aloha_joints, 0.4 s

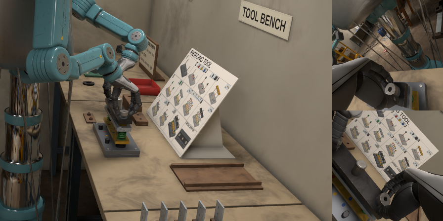R joints -14 30 -34 122 -12 -66 47, 294 -180 972, 0 -1 -100, 100 1 0, 28, tips 15 24 124, 25 67 125, 6 67 125. L joints 51 9 -81 64 90 -79 -100, 326 9 974, 0 1 -100, 85 52 1, 29, tips 14 -25 125, 24 -68 125, 6 -68 125. Torso joints 549. Base. Camera -370 -1679 1520, 46 83 -31, 89 -44 12
[0.884, 0.154, -1.413, 1.116, 1.577, -1.377, -1.747, 0.30, 0.014, -0.025, 0.125, 0.024, -0.068, 0.125, 0.006, -0.068, 0.125, -0.247, 0.520, -0.590, 2.133, -0.205, -1.146, 0.822, 0.29, 0.015, 0.024, 0.124, 0.025, 0.067, 0.125, 0.006, 0.067, 0.125, 0.549, 0.000, 0.000, 0.000]

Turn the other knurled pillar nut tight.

[0.700, 0.428, -1.316, 1.558, 1.238, -0.916, -0.813, 0.34, 0.015, -0.023, 0.124, 0.024, -0.070, 0.125, 0.006, -0.070, 0.125, 0.132, 0.933, -0.915, 2.033, 0.574, -0.689, 0.107, 0.32, 0.014, 0.023, 0.124, 0.025, 0.069, 0.125, 0.006, 0.070, 0.125, 0.549, 0.000, 0.000, 0.000]
